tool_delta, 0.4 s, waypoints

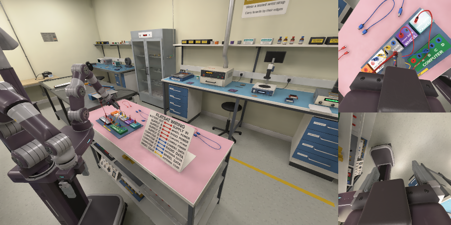R -415 556 400, 0 100 0, -3 0 -100, 94. L -520 593 1242, 46 87 19, -8 26 -96, 11. Base. Camera 773, -2 47 88, 100 3 0

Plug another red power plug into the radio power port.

R500500500 L442436520514499442489 B500500500
